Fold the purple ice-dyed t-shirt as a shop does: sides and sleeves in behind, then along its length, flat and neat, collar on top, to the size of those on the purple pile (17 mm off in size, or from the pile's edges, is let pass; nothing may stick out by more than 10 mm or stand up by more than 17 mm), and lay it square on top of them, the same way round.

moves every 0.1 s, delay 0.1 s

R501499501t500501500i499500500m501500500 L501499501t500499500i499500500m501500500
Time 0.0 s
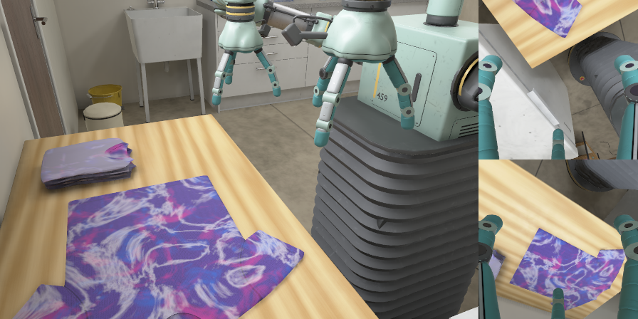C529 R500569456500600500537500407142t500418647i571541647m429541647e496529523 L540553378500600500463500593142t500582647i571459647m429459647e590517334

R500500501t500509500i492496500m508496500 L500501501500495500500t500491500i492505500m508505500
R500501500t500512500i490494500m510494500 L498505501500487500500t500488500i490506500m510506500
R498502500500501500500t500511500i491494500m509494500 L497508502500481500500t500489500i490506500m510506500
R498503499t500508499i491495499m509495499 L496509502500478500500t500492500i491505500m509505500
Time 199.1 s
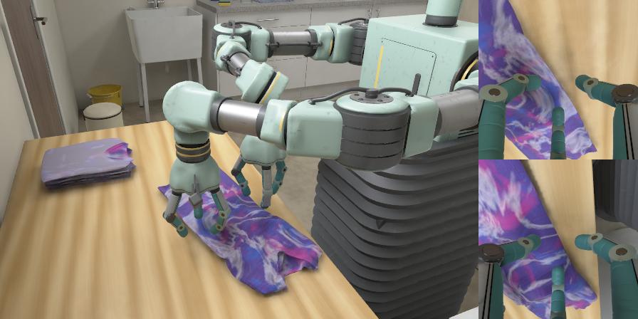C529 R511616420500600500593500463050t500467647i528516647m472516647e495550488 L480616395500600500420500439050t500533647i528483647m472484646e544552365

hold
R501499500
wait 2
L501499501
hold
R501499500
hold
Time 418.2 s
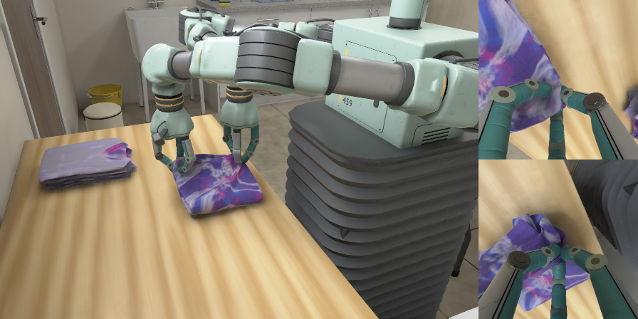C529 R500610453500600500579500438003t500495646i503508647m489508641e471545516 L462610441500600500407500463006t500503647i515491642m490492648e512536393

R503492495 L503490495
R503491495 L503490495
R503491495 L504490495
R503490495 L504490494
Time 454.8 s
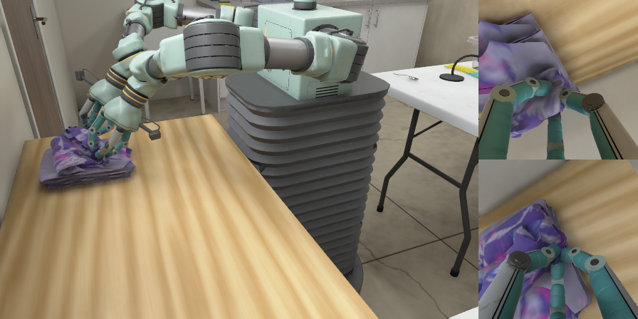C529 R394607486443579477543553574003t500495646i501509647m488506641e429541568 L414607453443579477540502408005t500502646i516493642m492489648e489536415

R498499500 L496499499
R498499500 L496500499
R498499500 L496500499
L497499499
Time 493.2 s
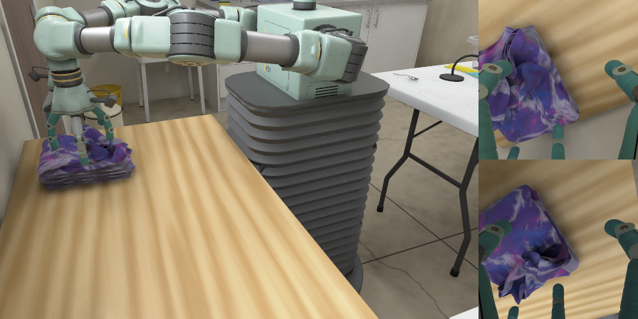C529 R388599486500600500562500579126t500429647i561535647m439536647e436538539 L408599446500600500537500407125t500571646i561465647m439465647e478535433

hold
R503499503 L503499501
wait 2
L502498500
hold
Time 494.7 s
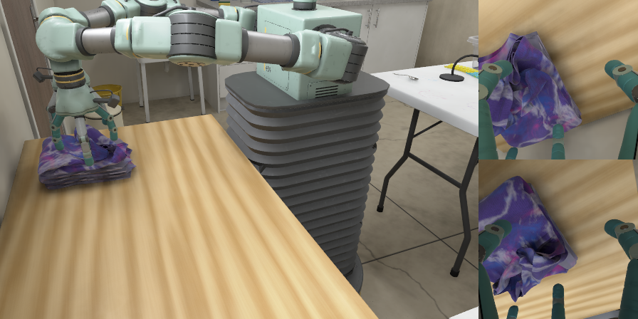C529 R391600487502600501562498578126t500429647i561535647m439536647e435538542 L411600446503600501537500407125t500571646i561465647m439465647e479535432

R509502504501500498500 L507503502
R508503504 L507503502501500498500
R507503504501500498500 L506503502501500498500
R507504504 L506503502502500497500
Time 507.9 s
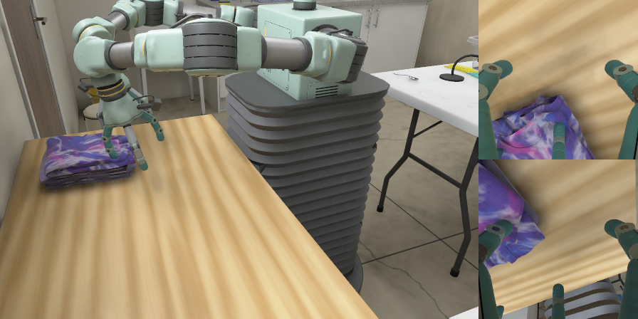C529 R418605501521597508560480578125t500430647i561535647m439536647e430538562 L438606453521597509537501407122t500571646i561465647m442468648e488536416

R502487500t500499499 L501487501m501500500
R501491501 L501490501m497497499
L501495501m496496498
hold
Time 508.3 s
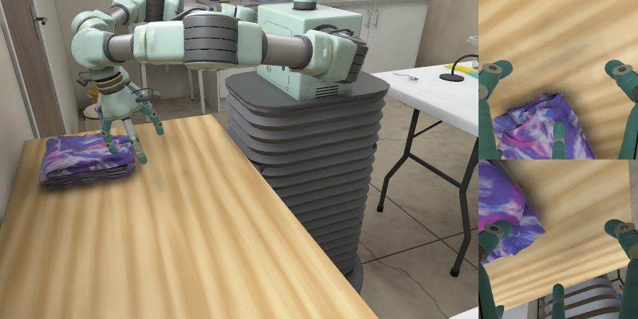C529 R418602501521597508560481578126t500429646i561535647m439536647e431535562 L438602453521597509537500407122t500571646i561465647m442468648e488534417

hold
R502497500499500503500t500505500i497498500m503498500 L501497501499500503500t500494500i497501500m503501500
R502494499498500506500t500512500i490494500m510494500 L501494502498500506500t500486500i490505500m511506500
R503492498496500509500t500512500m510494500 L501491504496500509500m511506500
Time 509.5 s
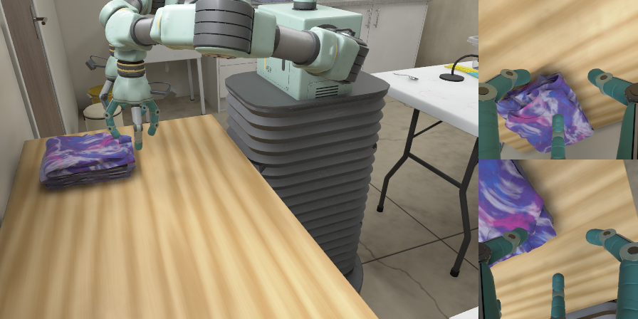C529 R419597499490599496562509578079t500451646i540524647m460523647e431531570 L436597456490599496537500407079t500549646i541477647m460477647e494527413

R502499497495500515500t500502500i499499500m501499500 L500499505494500514500i499501500m501501500
R502500497495500515500t500501500 L500501504494500514500t500491499i492504498m508505498
R502502497494500514500m496502500 L500502504494500514500t500497500i504497500m496497500
R502503496494500513500 L500503504495500514500
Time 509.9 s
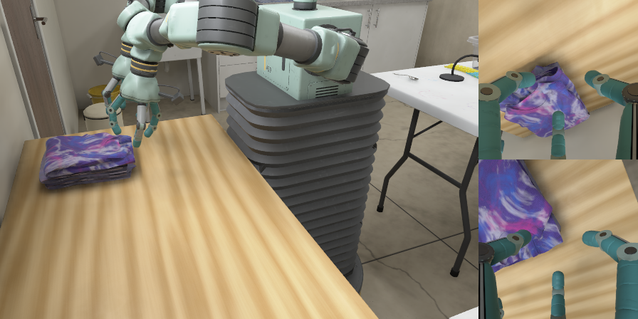C529 R418597497473596489558525577072t500454646i538522647m463521647e432530573 L435597457473596489537500407066t500544646i534480646m466481646e496526412

R501504497495500513500e500500499 L499504504495500513500i505497501m495497501
R501504496495500512500 L500505504496500513500
R501504497496500512500 L500505503496500512500
R501505497496500510500 L501504502496500510500
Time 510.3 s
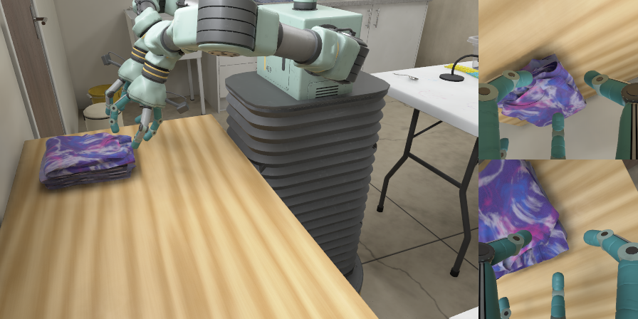C529 R418598496458589483553539575074t500454646i539522647m461522646e432530573 L434599458458589483537500407073t500545646i539477647m462478646e496526412

R501505498497500509500 L500504502496500509500
R501503499498500506500
hold
hold
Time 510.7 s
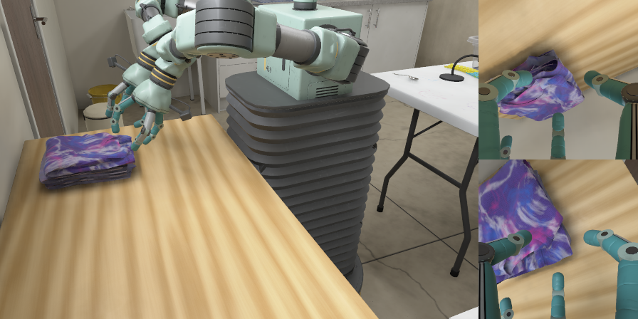C529 R418600495450584480549547573074t500455646i539522647m461522646e431531572 L434600459450584480537500407073t500545646i539477647m462478647e495527412

hold
R495497499500500499500 L496498497
R489496498500500498500 L491496494500500499500
R483495497500500497500 L486495492501500498500
R481495496501500497500 L484495491501501497500
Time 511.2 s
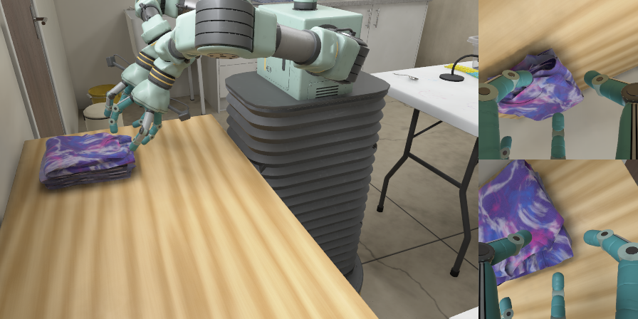C529 R416600494450584480549546574074t500455646i539522647m461522646e431531572 L432600458450584480537500407073t500545646i539477647m462478647e495527412

R479495496501500497500 L483495490501500497500e499501500
R479496496501500497500 L482495489501500497500e498501502
R478497496501500497500 L481496489502500497500e497503502
R478498496501500497500 L481498489502500496500
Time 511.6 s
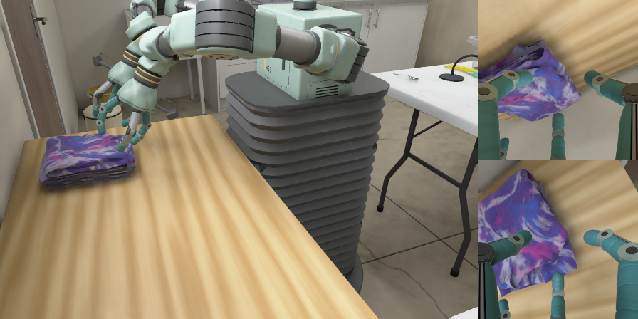C529 R409598493454587481551543574074t500455646i539522647m461522646e431532572 L426598454453586481537500407073t500545646i539477647m462478647e495527412

R477499495502500497500 L481499489
R478500495502500497500 L481500490501500497500
R479502495501500497500 L481501490501500497500
R481502495501500497500 L482502490501500497500
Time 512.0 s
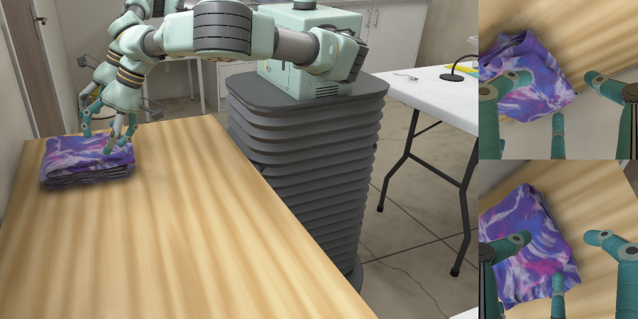C529 R401599491457589483553540575074t500455646i539522647m461522646e431533570 L419599450457589483537500407073t500545646i539477647m462478647e494529413

R482503496 L484503491501500498500
R484503496501500498500 L487503493501500498500
R490502498500500499500 L492501495
hold
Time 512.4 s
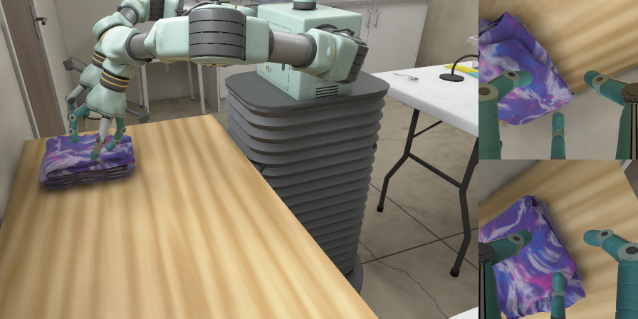C529 R394600489460590484554537575074t500455646i539522647m461522646e430535567 L413600447460590484537500407073t500545646i539477647m462478647e491531414

R500498500
hold
hold
hold
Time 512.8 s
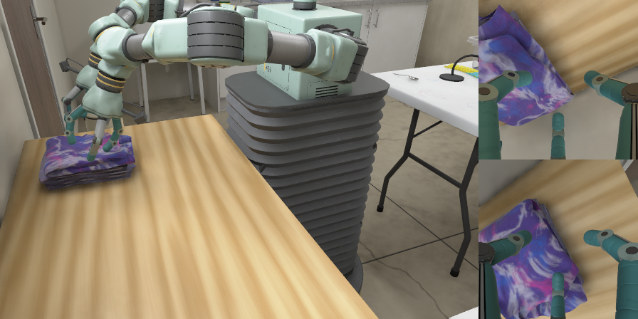C529 R393600489461591484554537575074t500455646i539522647m461522646e430536567 L412600446461591484537500407073t500545646i539477647m462478647e491532414

hold
hold
L500499501
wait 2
L501498500
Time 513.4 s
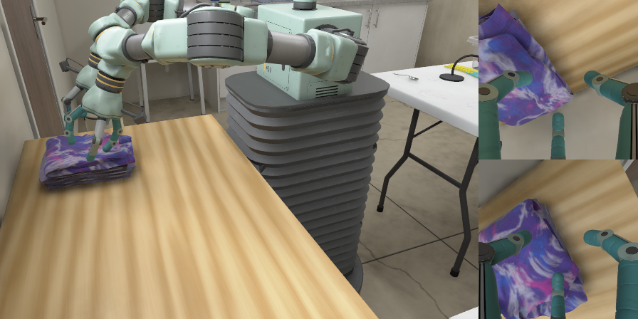C529 R393600489461591484555537575074t500455646i539522647m461522646e430536567 L412600446461591484537500407073t500545646i539477647m462478647e491532415

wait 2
R501503501 L501503500
R501508501 L501507500
R501512501 L501511501
R501511500 L501510501
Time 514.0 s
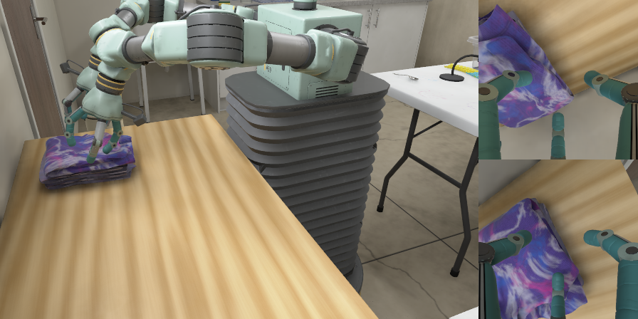C529 R393602489461591484555537575074t500455646i539522647m461522646e430537567 L412602446461591484537500407073t500545646i539477647m462478647e491532415

R501509500 L501508501
R502506500 L501505500
hold
hold
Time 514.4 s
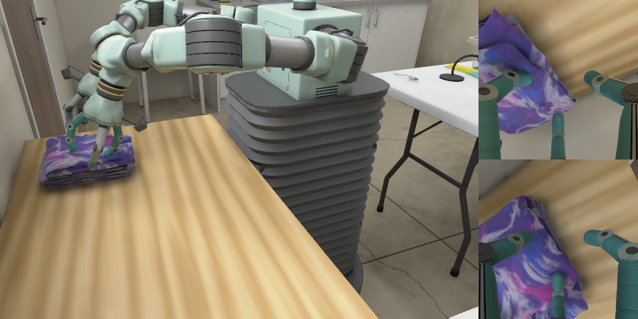C529 R393606489461591484554537575074t500455646i539522647m461522646e430539566 L412605446461591484537500407073t500545646i539477647m462478647e490535414

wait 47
R501501500
R501502500
R502502501 L502499500
R503501501
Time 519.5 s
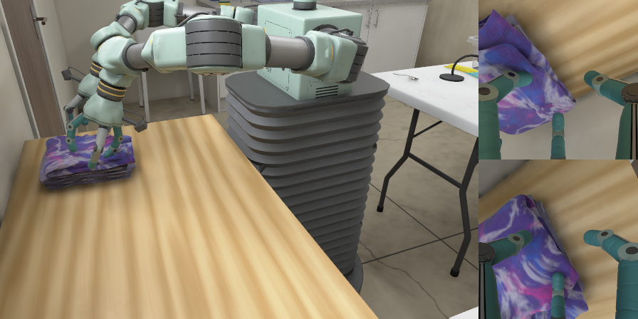C529 R393606489461591484555537575074t500455646i539522647m461522646e430540566 L412605446461591484537500407073t500545646i539477647m462478647e490535414

R505500501 L503499501
R505499501 L503499501
R505499501 L503499501
R505498501 L503499500
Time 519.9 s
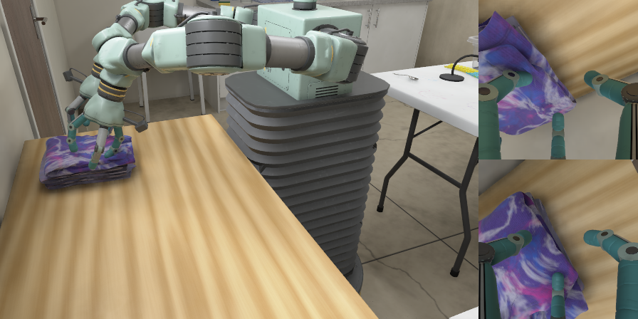C529 R394607489461591484555537575074t500455646i539522647m461522646e430540567 L412605446461591484537500407073t500545646i539477647m462478647e490535414

R505499500 L503499500
R505499500m499501501 L503499500
R505499500 L503499501
R505499501 L503499501
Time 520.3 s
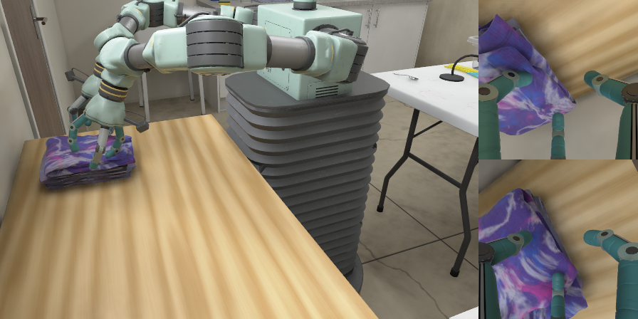C529 R395607489461591484555537575074t500455646i539522647m461522646e430540567 L413605446461591484537500407073t500545646i539477647m462478647e490535414

R505498501 L503499501
R505499501 L503499500
R505499500m500501500 L503499500
R505499501 L503499500
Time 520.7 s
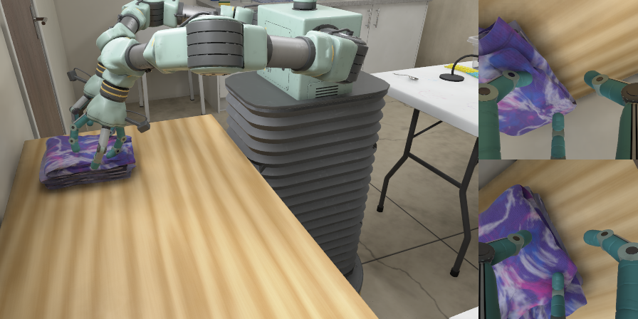C529 R396607489461591484554537575074t500455646i539522647m461522647e430539567 L413605446461591484537500407073t500545646i539477647m462478647e491535414

R505499501 L503499501i501501500
R505499501m499501499 L503498501
R505499500 L503498501
R505499500 L503498500
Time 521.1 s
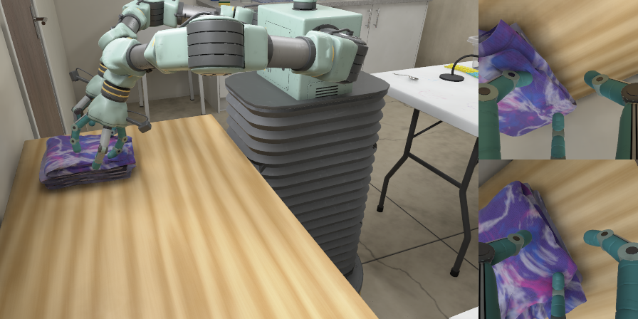C529 R398607489461591484555537575074t500455646i539522647m462522647e430539567 L414606447461591484537500407073t500545646i539478647m462478647e491535413

R505498501 L503499500
R504498501 L503499500i501500500
R503498501
Rm499501501
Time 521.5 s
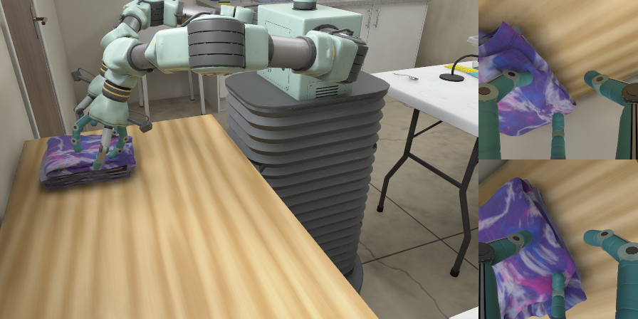C529 R399607489461591484554537575074t500455646i539522647m461523646e430539568 L414605446461591484537500407073t500545647i539478647m462478647e491535413

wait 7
Li501499500
hold
hold
hold
hold
hold
Rm499500500
hold
hold
Li502500500
hold
R501498500 L502498500
R501492500 L502493500
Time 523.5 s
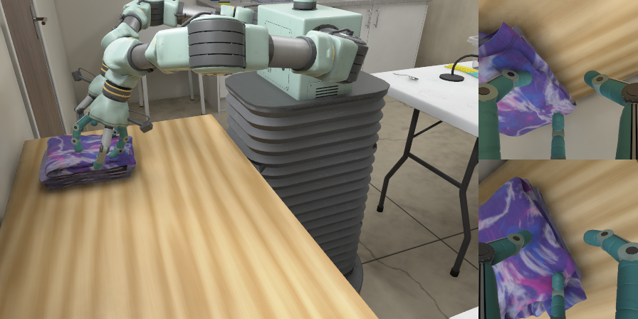C529 R399607489461591484555537575074t500455646i539522647m461522647e430539567 L415605446461591484537500407074t500545647i539477647m462478647e491535413

R501486500 L501487500
R500480500 L500483500i501501500
R499480500 L499482500i499500500
R499485500m501500500 L499487500
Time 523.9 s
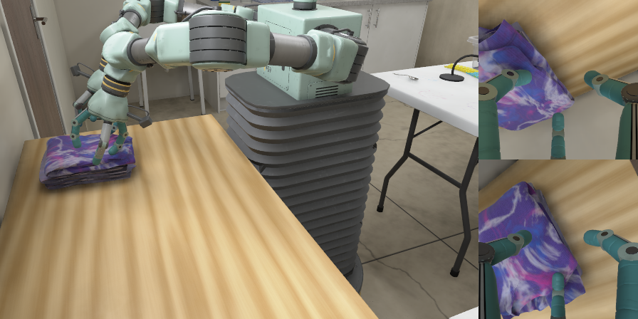C529 R399603489461591484554537575074t500455646i539522647m461523647e430537568 L415602446461591484537500407074t500545647i540478647m462478647e492533413

hold
hold
hold
hold
R497498498t500508500i493496500m507496500 L496498500t500492500i493504500m507504500
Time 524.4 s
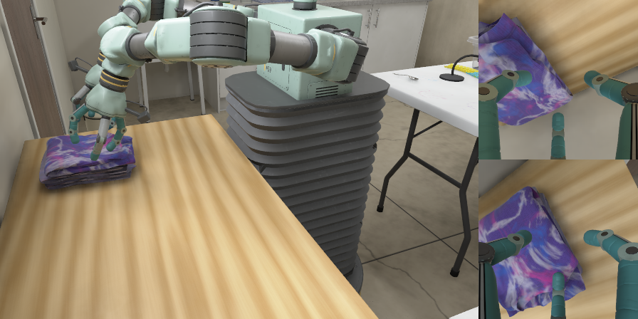C529 R398600489461591484555537575074t500455646i539522647m461523647e431535568 L414600446461591484537500407074t500545647i539477647m462478647e492531413

R493497495t500512500i489494500m510494500 L491497500t500488500i490506500m510506500
R488496492500500501500t500512500i489494500m511494500 L486496499500500501500t500488500i490506500m510506500
R486495491t500511500i490495500m510494500 L484495499t500489500i490506500m510506500
R484495491t500506499i492495498m508495498 L482495499t500494499i492504498m507504498e491501512
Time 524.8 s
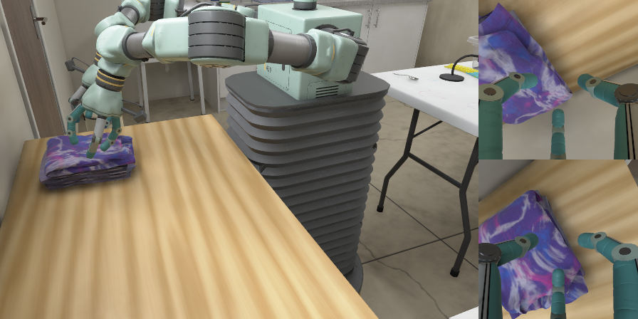C529 R396600487461591484554537575054t500465647i530517647m469518647e431535566 L411599446461591484537500407054t500535647i531482647m469482647e491532415

R484495490t500502500i497498500m503498500 L481495499499500501500t500498500i498501500m502501500
R483495490500500501500t500505499i494496498m507496498 L480496498t500496499i495503499m505503499
R482496490t500512496i486492494m515491494 L480496497499500501500t500488496i486508495m514508495
R481497490t500503499i496498499m504498499 L480498497t500498499i497502499m503502499
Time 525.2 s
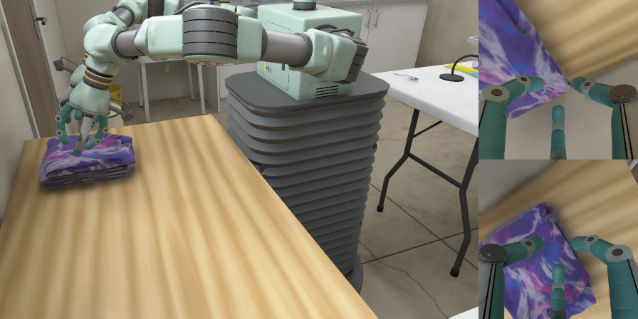C529 R390598484460590484554537575040t500471646i523513646m476514646e431536561 L404598445460590484537500407041t500529646i525485646m475486646e488532419

R481498490499500501500t500497502i505503502m495503502 L480498497500500501500t500503501i503499501m497498501
R482498491 L481499496500500502500i507496503
R482499492499500502500 L481499496m495497502
R483499492t500499500 L483500496t500501501
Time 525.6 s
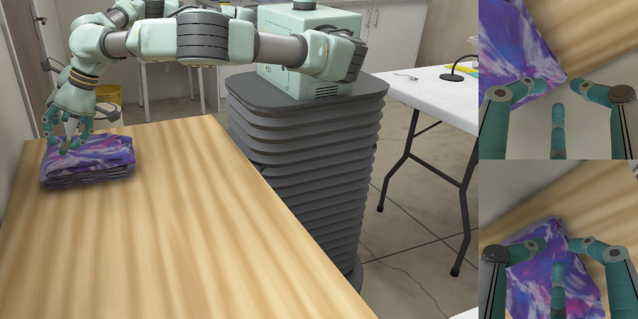C529 R383598480460590484554538575036t500473647i522513646m478513646e431537556 L397598444459590484537500407036t500527646i522487646m478487645e484534423

R484500492 L484500497499500501500
R486500493 L486500497
R488500494500500501500 L488500498
R493499497 L493500498
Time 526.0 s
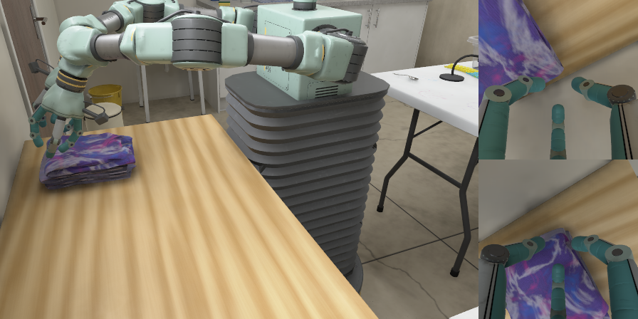C529 R377598477459590483554539575040t500472647i524514647m476514647e432539551 L390598442458589483537500407039t500528647i524486646m476486646e481536427

hold
hold
hold
hold
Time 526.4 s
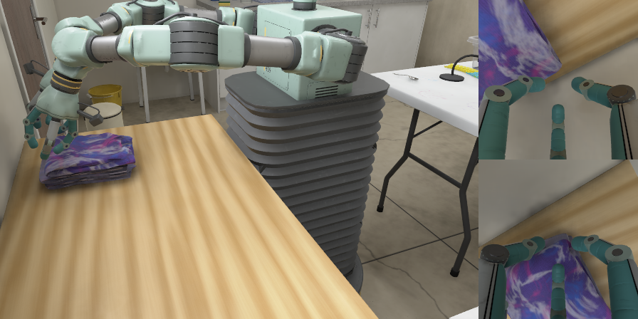C529 R375599476458589484553539575040t500472647i524514647m476514647e432540549 L388599442458589483537500407039t500528647i524486646m476486646e480537429

hold
R501503500 L501504500
R500508500 L500508500
R500512500 L500512500
R500512500 L500512500
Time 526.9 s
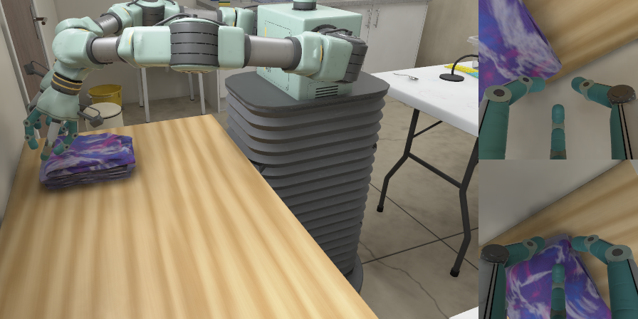C529 R374600476458589483553539575040t500472647i524514647m476514647e432541549 L388600442458589483537500407039t500528647i524486646m476486646e480538429

R500511500 L501511500
R501509500 L501509500
R501507501 L501507500
R502506501 L501506500
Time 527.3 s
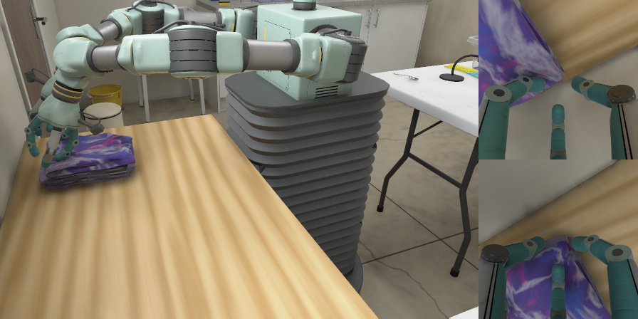C529 R374604476458589484553539575040t500472647i524514647m476514647e432544548 L388604442458589483537500407039t500528647i524486646m476486646e479541429

R501505501 L501505501
R501504501 L502504501
R501502501 L502502501
hold
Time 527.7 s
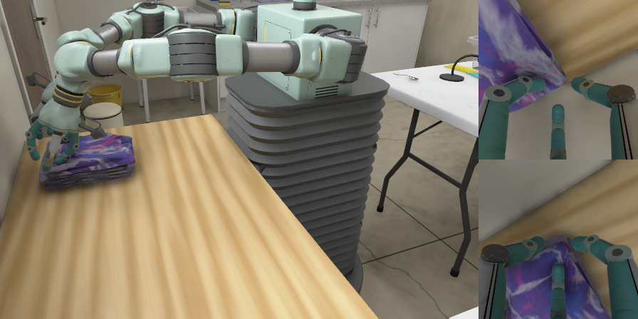C529 R374607476458589484553539575040t500472647i524514647m476514647e432545548 L387607442458589483537500407039t500528647i524486646m476486646e479543429

hold
hold
hold
Li501500501
hold
hold
Li501500500
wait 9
Rm499501500
hold
hold
hold
hold
hold
hold
hold
Li501499500
hold
Rm501500500
hold
R502500500 L501500500i501500500
R502501500 L501501500
R502502500 L501502501
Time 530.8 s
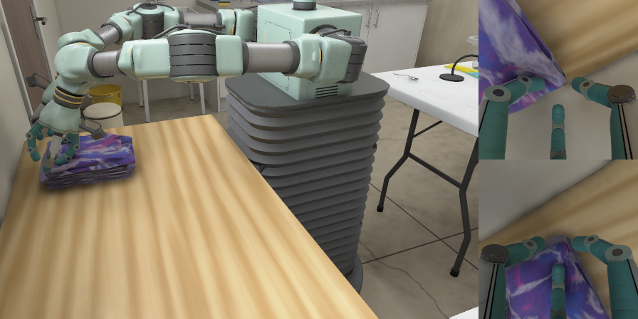C529 R374607476458589483553539575040t500472647i524514647m476514646e432545548 L387607441458589483537500407040t500528647i524486646m476486646e479543429

R501502501 L502502501
R501502501 L502502501
hold
Rm499501501
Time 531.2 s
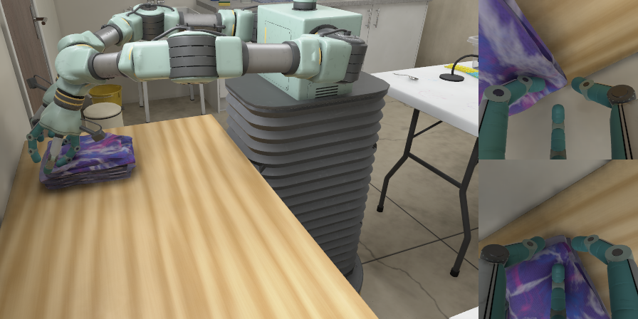C529 R374608476458589483553539575039t500472647i524514647m477513646e432546548 L388608442458589483537500407039t500528647i524486646m476486646e479544429

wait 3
Li502500501
hold
R501500501m498502501 L501500500
R501501501
R500501500 L500501500
R499500500 L499500499i503500502
R498500499 L498500499
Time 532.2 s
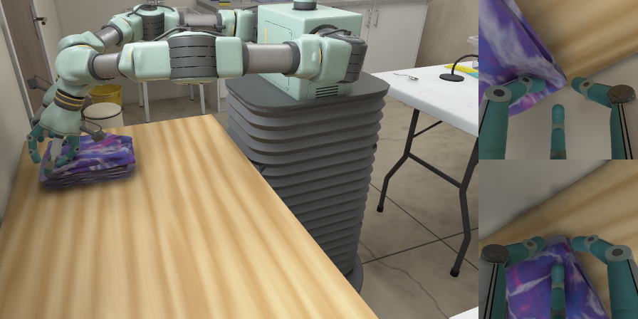C529 R374608476458589483553539575039t500472647i524514647m476513647e432547548 L387608442458589483537500407039t500528647i524486646m476486646e479544429

L498500499
R498500499 L497501499i502499501
Rm499502500 L497501499
R498500499 L497501499
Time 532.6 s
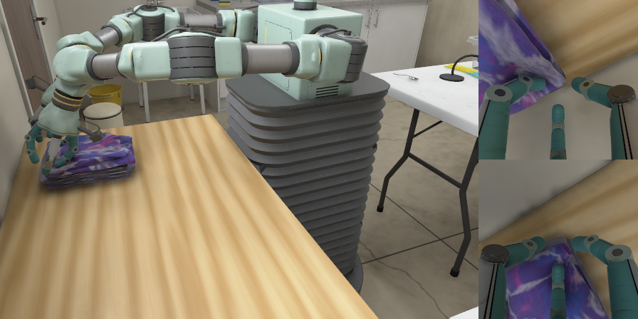C529 R373608476458589483553539575040t500472647i524514647m476514647e432547547 L387608441458589483537500407039t500528647i524487647m476486646e478544430

R499501499 L498500499
R498500499 L498500499
Rm499501501 L498500499i502498500
R498500499 L498501499
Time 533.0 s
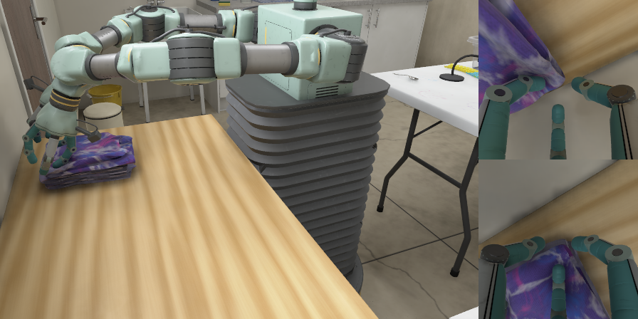C529 R372608475458589483553539575040t500472647i524514647m476515646e432547546 L385608441458589483537500407040t500528647i525487647m476486646e478545431

Rm499500501 L498501499
R498500499 L498500499
L497500499i500498501
R498500499 L497500498
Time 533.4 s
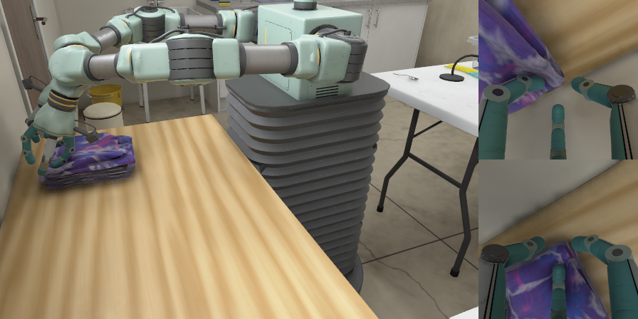C529 R371608475458589483553539575040t500472647i524514647m475515647e432547545 L385608440458589483537500407040t500528647i526486646m476486646e477545432

R498501499m500499501 L497500499
L498500499
R499500499 L498500499
R499500500 L498500499
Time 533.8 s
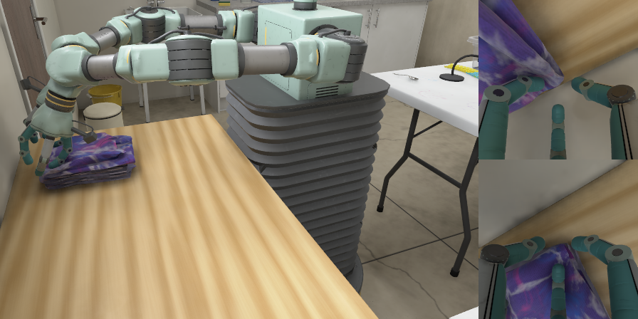C529 R371608475458589483553539575040t500472647i524514647m476514647e433548544 L383608440458589483537500407040t500528647i525485647m476486646e476546433

R499500499m499500500 L498500499
Li500500501
R500500500
hold
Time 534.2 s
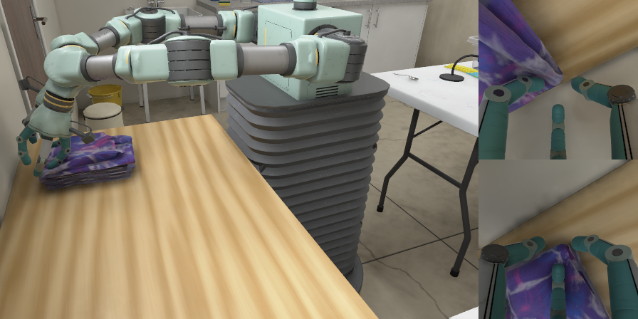C529 R370608474458589483553539575040t500472647i524514647m476514647e433548543 L383608440458589483537500407040t500528647i524486647m476486646e476546434

hold
Li501500500
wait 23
Rm498501500
hold
hold
hold
Rm499500501
hold
hold
hold
Rm499501501
hold
hold
hold
hold
Rm499501501
hold
hold
R501501500 L501501500
R501502500 L501502500
R501503500 L501503500
R501504501 L501504499
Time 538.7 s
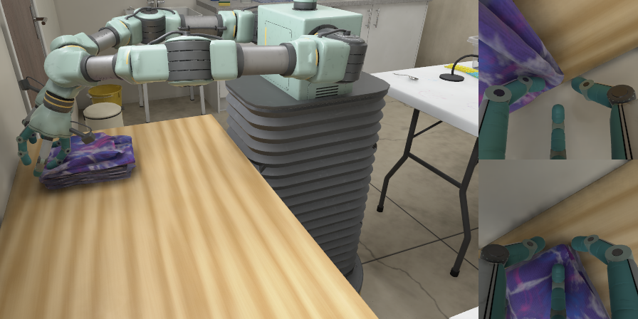C529 R370609474458589483553539575040t500472647i524514647m476514647e433548543 L383609440458589483537500407039t500528647i524486646m476486646e476547434

Rm498501501
Li502499501
Rm497502502 Li503499501
hold
Rm496503502
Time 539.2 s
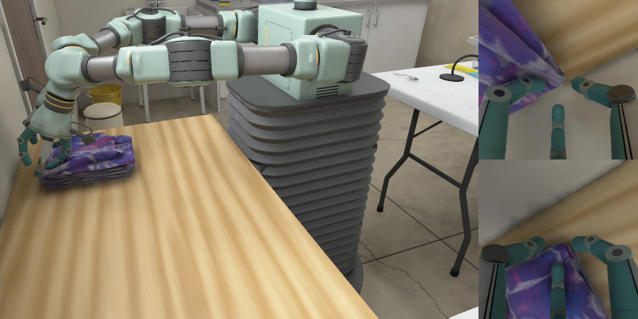C529 R370609474458589483553539575039t500472647i524514647m477512646e433549543 L383609440458589483537500407039t500528647i523486646m476486646e476547434

Li504499502
Rm496504502
hold
Rm495504502
Li505499502
Rm495505502
R499503500 L500502499
R498503499m495505502 L499502499
R498503499m495505502 L498503499
R498503499 L498503498i505499502
R497503500m495504502 L498503498
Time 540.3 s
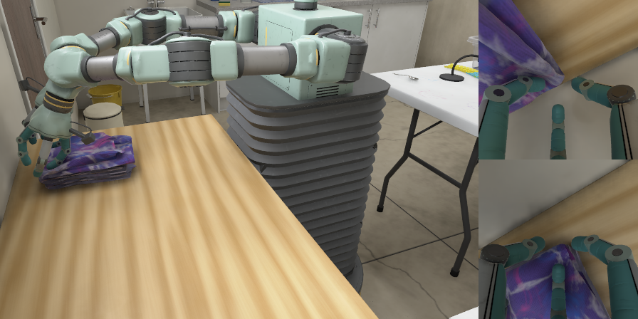C529 R370609474458589483553539575040t500472647i524514647m476515646e433549542 L382609440458589483537500407039t500528647i524486646m476486646e476547435

R497504499m495503502 L498503498
R497504499 L498504499
R497504499 L498504498i503498502
R497504499m496501502 L497504498
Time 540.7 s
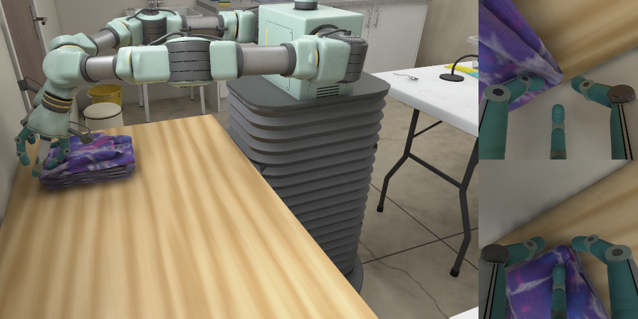C529 R369609474458589483553539575041t500472647i524514647m475516646e434549541 L382609439458589484537500407040t500528647i526486647m476486646e475548436

R496504499 Li502498502
Rm496500502
hold
L499504498i502497502
